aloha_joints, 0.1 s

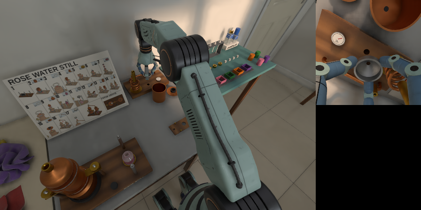R joints 10 43 52 2 73 -101, 622 -114 109, 1 0 -100, 0 100 0, 42, tips 0 -29 146, 25 14 146, -25 15 146. Torso joints 184. Base. Camera 43 170 627, 53 -33 -78, -52 -85 0
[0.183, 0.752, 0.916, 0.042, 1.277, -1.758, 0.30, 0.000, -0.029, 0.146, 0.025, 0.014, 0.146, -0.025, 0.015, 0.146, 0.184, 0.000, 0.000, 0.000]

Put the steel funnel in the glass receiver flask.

[0.167, 0.649, 0.984, 0.038, 1.314, -1.741, 0.19, 0.000, -0.018, 0.143, 0.011, 0.006, 0.141, -0.012, 0.006, 0.141, 0.184, 0.000, 0.000, 0.000]
